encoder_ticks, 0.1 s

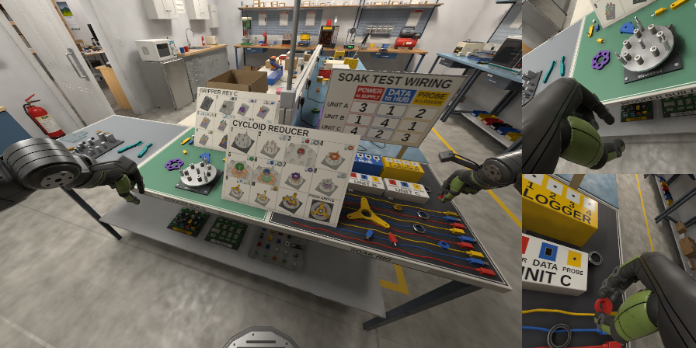R joints 74 81 -75 81 61 -62 47, 491 -611 961, -1 -1 -100, 76 -65 0, 16, tips 15 30 124, 24 60 125, 6 63 125, -10 42 58, -22 41 53. L joints 92 83 -82 126 66 -74 53, 433 344 1031, 1 0 -100, -99 -13 -1, 12, tips 15 -28 125, 15 -66 126, 6 -44 74, -10 -40 66, -21 -39 59. Torso joints 421. Base. Head 0 41. Camera 106 -1 1398, 75 0 -66, 0 -100 0
2890,2968,1193,2965,2745,1347,2580,16,15,30,124,24,60,125,6,63,125,-10,42,58,-22,41,53,3094,2987,1113,3478,2804,1203,2656,12,15,-28,125,15,-66,126,6,-44,74,-10,-40,66,-21,-39,59,421,0,0,2048,2049,2518

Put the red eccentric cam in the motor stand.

2898,2990,1209,3083,2716,1274,2665,1,16,37,123,23,58,125,6,59,124,-11,41,58,-21,41,53,3095,2988,1113,3478,2804,1203,2656,11,15,-28,125,15,-65,126,6,-44,73,-10,-40,66,-21,-39,59,421,0,0,2048,2050,2517
